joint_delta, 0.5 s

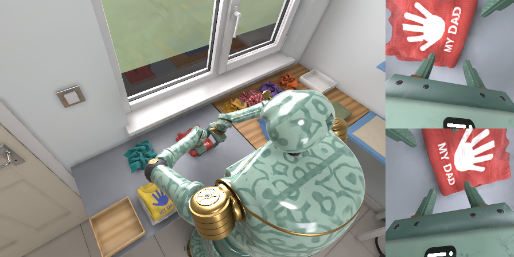R joints 64 31 -95 93 -145 70 142, 454 -107 52, 18 16 -97, 98 -2 17, 62. L joints 61 13 -92 82 -152 78 145, 450 -2 50, 18 -14 -97, -98 -4 -17, 62. Torso joints 385. Base. Camera -38 389 1049, 50 -36 -79, -54 -84 5

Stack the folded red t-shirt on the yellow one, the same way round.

R476486499464500476490500 L474491499469490472500500 B500500500
